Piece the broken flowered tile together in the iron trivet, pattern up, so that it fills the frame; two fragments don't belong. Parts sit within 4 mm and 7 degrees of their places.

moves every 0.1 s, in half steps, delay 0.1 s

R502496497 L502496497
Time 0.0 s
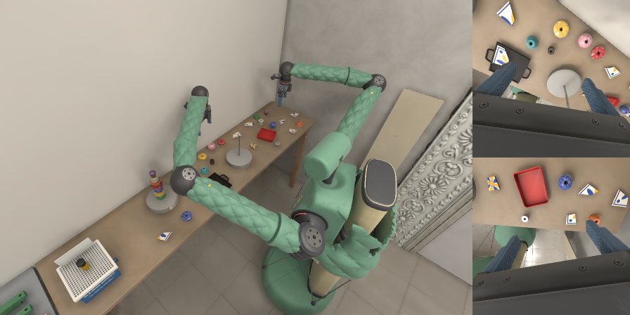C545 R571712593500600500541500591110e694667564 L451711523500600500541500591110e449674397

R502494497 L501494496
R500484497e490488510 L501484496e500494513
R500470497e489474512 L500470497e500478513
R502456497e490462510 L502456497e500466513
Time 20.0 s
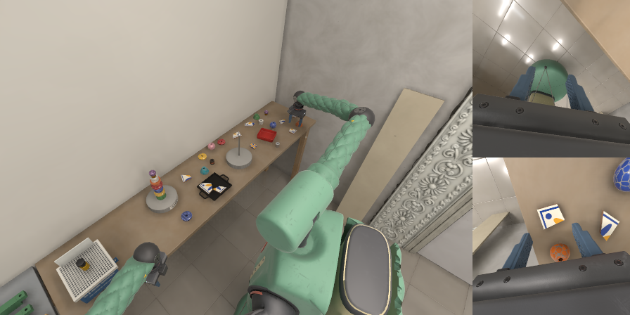C545 R601767602500600499421500562067e648673491 L417760341500600500525500597052e392673220

R504534498500498500500
R502514497
hold
R501496498
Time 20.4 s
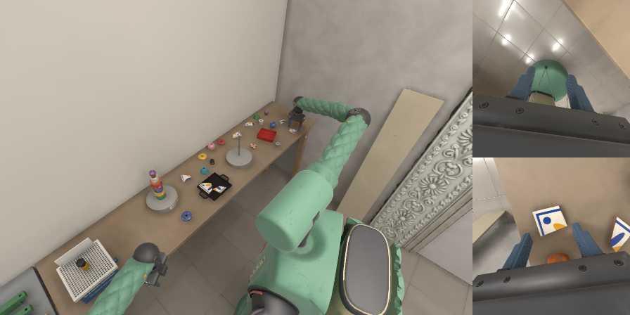C545 R602776603500600500420500560067e646675493 L417760340500600500525500597052e392673220

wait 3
R501494496
R501492496
R501492496
hold
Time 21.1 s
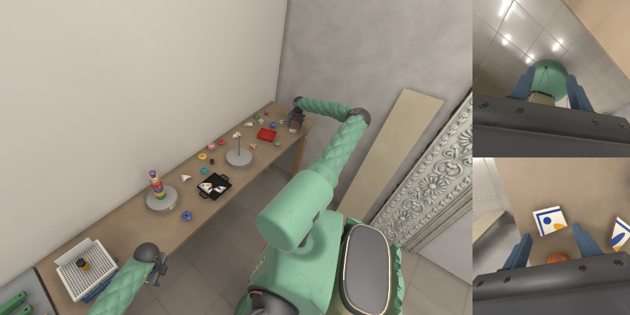C545 R602775603500600500420500560067e647675493 L417760340500600500525500597052e392673220

hold
R497500498
R492504497500498500500
R492508497
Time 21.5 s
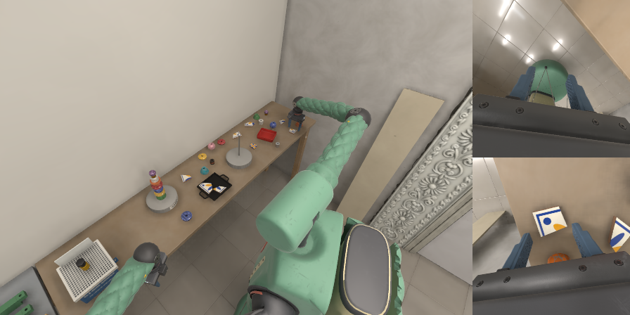C545 R602776602500600500419500559067e646675493 L417760340500600500525500597052e392673221

R495510496
R500508497
R501506496
hold
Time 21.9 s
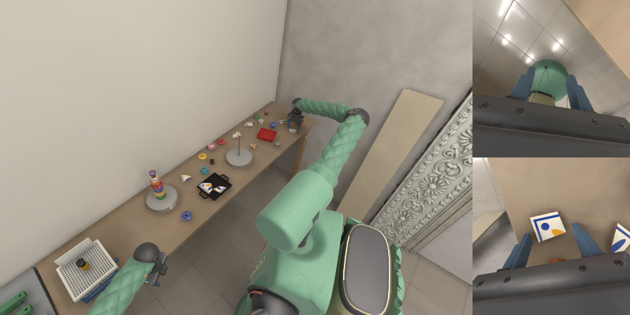C545 R601779602500600500419500559067e646676494 L417760340500600500525500597052e392673221

R501498498502500501476
hold
R501498498
hold
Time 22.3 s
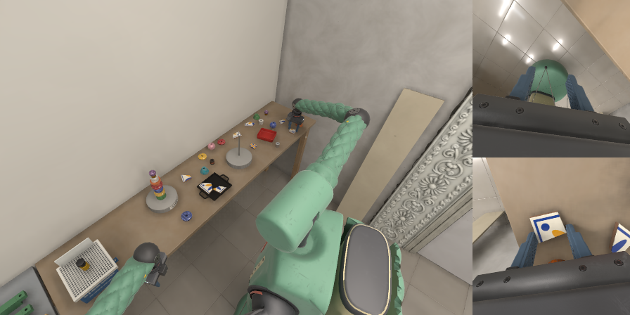C545 R601779602500600500419500559049e646676493 L417760340500600500525500597052e392673220

hold
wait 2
R501480496
R498458493
R486430482
